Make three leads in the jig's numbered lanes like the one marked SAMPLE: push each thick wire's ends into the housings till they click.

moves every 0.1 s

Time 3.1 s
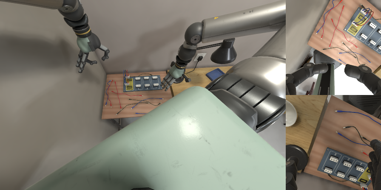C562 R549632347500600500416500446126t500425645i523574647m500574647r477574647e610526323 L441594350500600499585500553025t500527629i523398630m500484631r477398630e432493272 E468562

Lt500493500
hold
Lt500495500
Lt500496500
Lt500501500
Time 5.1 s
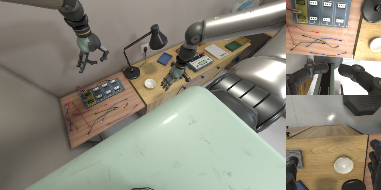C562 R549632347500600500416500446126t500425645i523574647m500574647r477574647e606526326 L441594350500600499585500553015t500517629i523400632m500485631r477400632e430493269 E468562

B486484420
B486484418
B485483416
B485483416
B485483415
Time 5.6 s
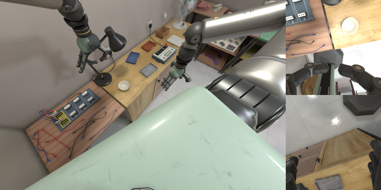C562 R549632347500600500416500446126t500425645i523574647m500574647r477574647e606525326 L441594350500600499585500553015t500517629i523400632m500485631r477400632e429493269 E468562

B485484416
B485484418
B486484419
B487484422
B487485426
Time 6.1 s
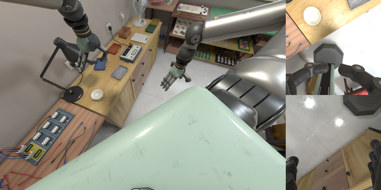C562 R549632347500600500416500446126t500425645i523574647m500574647r477574647e606525326 L441594350500600499585500553015t500517629i523400632m500485631r477400632e429493270 E468562

B487486428
B488486431
B489487437
B490488441
B491489447
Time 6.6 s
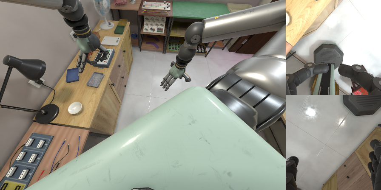C562 R549632347500600500416500446126t500425645i523574647m500574647r477574647e607525326 L441594350500600499585500553015t500517629i523400632m500485631r477400632e430493270 E468562

B492490452
B493492458
B494493463
B495494470
B496495477
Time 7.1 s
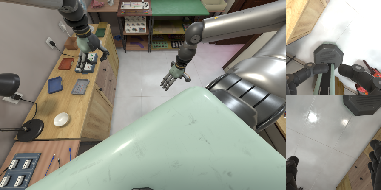C562 R549632347500600500416500446126t500425645i523574647m500574647r477574647e608526324 L441594350500600499585500553015t500517629i523400632m500485631r477400632e431493271 E468562

B497496484
B499498491
hold
hold
hold
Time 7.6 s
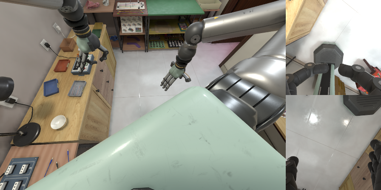C562 R549632347500600500416500446126t500425645i523574647m500574647r477574647e610526323 L441594350500600499585500553015t500517629i523400632m500485631r477400632e432493272 E468562

hold
hold
hold
hold
hold
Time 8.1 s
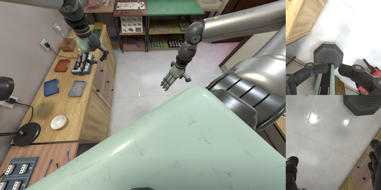C562 R549632347500600500416500446126t500425645i523574647m500574647r477574647e610526323 L441594350500600499585500553015t500517629i523400632m500485631r477400632e432493272 E468562

hold
hold
R500502498e500504501 L500502498e501505502
R500507498e500509501 L500507498e501510502
R500512499e500514501 L500512498e502515502
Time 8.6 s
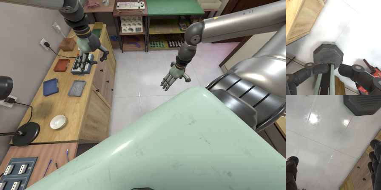C562 R549632347500600500416500446126t500425645i523574647m500574647r477574647e610525324 L441594350500600499585500553015t500517629i523400632m500485631r477400632e432493272 E468562

R500515499e500517500 L500516498e502519502
R500519499e500520501 L500519498e501522502
R500523498e499523502 L500523498e500524503
R500524498e499524502 L499524498e500524504
R500520499e500522501 L499521499e501523503
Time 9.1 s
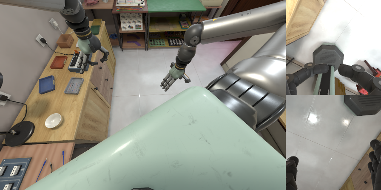C562 R549634347500600500416500446126t500425645i523574647m500574647r477574647e610526324 L441596350500600499585500553015t500517629i523400632m500485631r477400632e432493272 E468562

R500518498e500521500 L500519498e502522502
R500518498e500520500 L500518498e502522501
R500521498e499522501 L500520498e501523502
R500520499e499522501 L500520498e501524502
R500520499e500522500 L500520499e501524502
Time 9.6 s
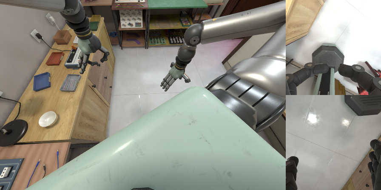C562 R549634347500600500416500446126t500425645i523574647m500574647r477574647e610525324 L441595350500600499585500553015t500517629i523400632m500485631r477400632e432493273 E468562

R500520499e500522501 L499520499e501523502
R500520498e500521501 L499520498e501522502
R500518498e500520500 L500518498e501521502
R500519498e500521501 L500520498e501522502
R500518499e500520501 L500519498e501522502
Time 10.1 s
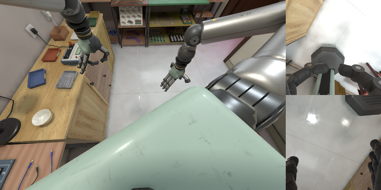C562 R549634347500600500416500446126t500425645i523574647m500574647r477574647e610526324 L441596350500600499585500553015t500517629i523400632m500485631r477400632e432493273 E468562

R500518499e500520500 L500518498e501522502
R500518499e500520500 L500518499e501522502
R500518498e500520500 L499518498e502522501
R500520498e499522501 L499521498e501523502
R500520498e500522501 L499521498e501523502
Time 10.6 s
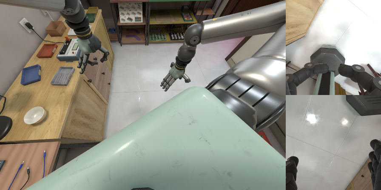C562 R549634347500600500416500446126t500425645i523574647m500574647r477574647e610526324 L441595350500600499585500553015t500517629i523400632m500485631r477400632e432493273 E468562

R500519499e500521501 L500519499e501522502
R500519499e500520501 L500518499e501522502
R500519499e500520501 L500519498e501522502
R500518499e500520500 L500519498e501522501
R500519498e500521500 L499519498e501522501
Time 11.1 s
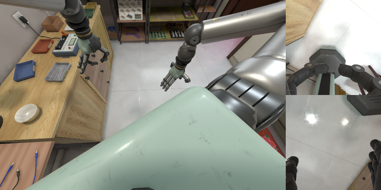C562 R549634347500600500416500446126t500425645i523574647m500574647r477574647e610526324 L441595350500600499585500553015t500517629i523400632m500485631r477400632e432493273 E468562

R500518498e500520500 L499518499e502521501
R500515499e500518499 L500515499e502520501
R500510499e500514499 L500511498e502517500
R500505499 L500506498e501511501
hold
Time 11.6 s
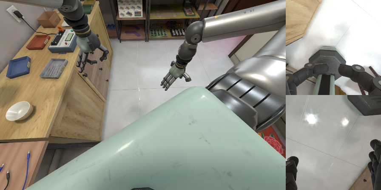C562 R549632347500600500416500446126t500425645i523574647m500574647r477574647e610525323 L441593350500600499585500553015t500517629i523400632m500485631r477400632e432493272 E468562

hold
hold
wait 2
E503499
E519494
E546486
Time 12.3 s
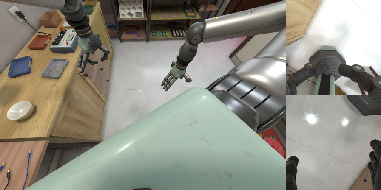C561 R551632346500600500414500448126t500425645i523574647m500574647r477574647e612526321 L443594351500600499586500551015t500517629i523400632m500485631r477400632e433494273 E469561

E578476
E609467
E632459
E648454
E653453
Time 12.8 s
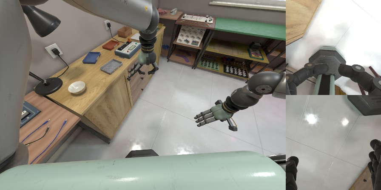C551 R603635297500600500400500503126t500425645i523574647m500574647r477574647e641529243 L515597360500600499600500497015t500517629i523400632m500485631r477400632e464496301 E502551

E649454
E633459
E609466
E577476
E544487
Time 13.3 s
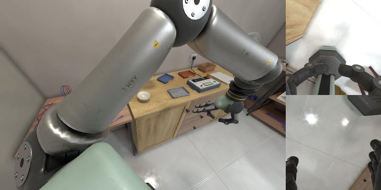C539 R621639214500600500425500566126t500425645i523574647m500574647r477574647e616533149 L593601318499600500575500434015t500517629i523400632m500485631r477400632e516501305 E541539

hold
hold
hold
hold
hold
hold
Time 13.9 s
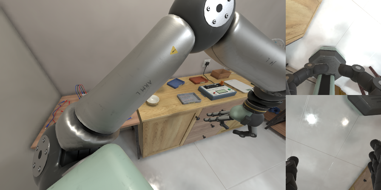C538 R619639205500600500429500571126t500425645i523574647m500574647r477574647e610533141 L599601311499600500570500429015t500517629i523400632m500485631r477400632e521501303 E545538

L496487495499498501500t500502500m500497500e499499501
L492474490497496502500t500506500m500494500e495496504
R498499499 L487461487494496503500t500507500m500493500e489491505
L482454484491497502500
L477449482488500501500m500497500r500496496
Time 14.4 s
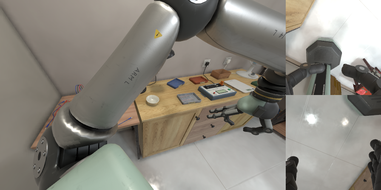C538 R619640205500600500429500571126t500425645i523574647m500574647r477574647e610533141 L593583305496599489574495433028t500523629i523400632m500478631r477400632e515496306 E545538

L472449482486502499500i500496496
R499499500 L468450484483506496500r500497497
L464453486481509493500i500497497
L461456488480512491500
L459458489480514489500r500497498
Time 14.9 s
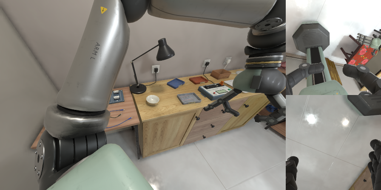C538 R619640205500600500429500571126t500425645i523574647m500574647r477574647e610533141 L577560297502592461564469429030t500524629i523401632m500477631r477401632e490489321 E545538

L459462490480516486500i500497498
L458466491479517484500r500497497
L457470494479518483500i500497497
L456473496479519481500
L455476497479520479500
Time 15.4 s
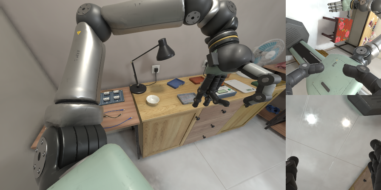C538 R620640205500600500429500571126t500425645i523574647m500574647r477574647e610533140 L553540291510566425520425436030t500525629i523398629m500477631r477398629e461503344 E545538

L454479498479520477500
L454483500480520476500
L454485502480519476500
L456488503481518476500
L458490505483517477500
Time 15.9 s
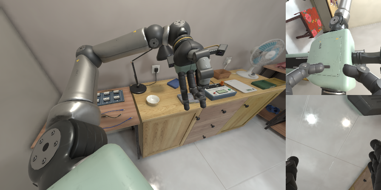C538 R620640205500600500429500571126t500425645i523574647m500574647r477574647e610533140 L529530292502533406465412469030t500525629i523397629m500477631r477397629e442532356 E545538

L460492505483517477500
L461493505483516478500e496551506
L461494506484515478500e504548505
L463496506486513480500e511549504
L464497507486513481500e525555505
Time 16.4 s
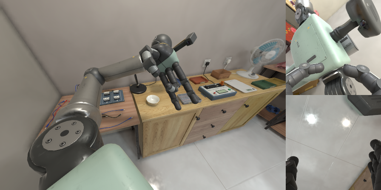C538 R620639205500600500429500571126t500425645i523574647m500574647r477574647e610533140 L508526295485509402428430505030t500525629i523397629m500477631r477397629e439557359 E545538

L465497507486513482500e538561502
L466499508487512482500e549570494
L466499509487512482500e563576486
L467499510488511483500
L467500510489510484500
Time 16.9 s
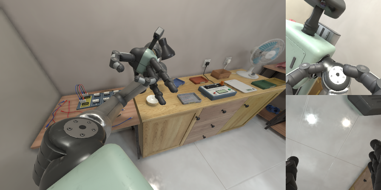C538 R620640205500600500429500571126t500425645i523574647m500574647r477574647e610533140 L489525301467496406413461532030t500525629i523397629m500477631r477397629e464592354 E545538

L468500510489509485500
L468500511490510486500
L464501514490510485500
L461502517490511484500
L456502520490511484500
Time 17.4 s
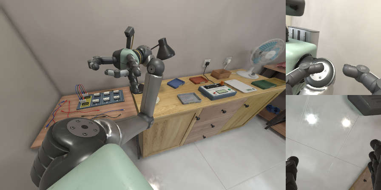C538 R620640205500600500429500571126t500425645i523574647m500574647r477574647e610533140 L470525309451491414414494550030t500525629i523397629m500477631r477397629e501607332 E545538

L451503525491512484500
L447506530493513485500
L447509534496513487500e538457492
L449512537499512490500
L452515539503511493500
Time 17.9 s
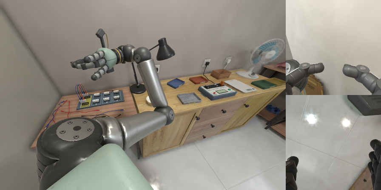C538 R620639205500600500429500571126t500425645i523574647m500574647r477574647e610533140 L443530326434497425426516565030t500525629i523397629m500477631r477397629e523589326 E545538

L455519541507510495500
L459525542510509497500
L465531542513508498500
L470537541515508497500
L477542538515508496500
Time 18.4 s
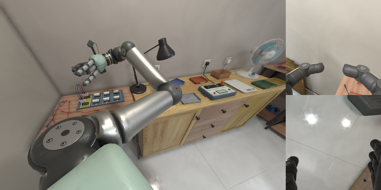C538 R620639205500600500429500571126t500425645i523574647m500574647r477574647e610533140 L424547348425516436436505577030t500525629i523397629m500477631r477397629e527562331 E545538

L483548534515508494500
L489552529513509490500
L493554524510510487500
L496554520508512484500
L499554516506513481500
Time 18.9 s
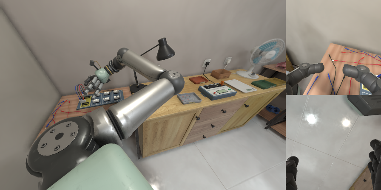C538 R620639205500600500429500571126t500425645i523574647m500574647r477574647e610533140 L420576362422544455451502587030t500525629i523397629m500477631r477397629e526549332 E545538

L500553516506513480500
L501548522510510481500
L501543530516505482500
L501532538522495485500
L501523543526487488500
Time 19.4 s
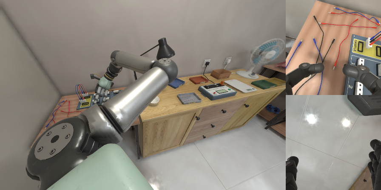C538 R620639205500600500429500571126t500425645i523574647m500574647r477574647e610533140 L421600379438575477455490589030t500525629i523397629m500477631r477397629e519539337 E545538

L501518546528481489500
L500516546529478489500
L500515545528476488500
L500514545526475487500
L501514545525474485500
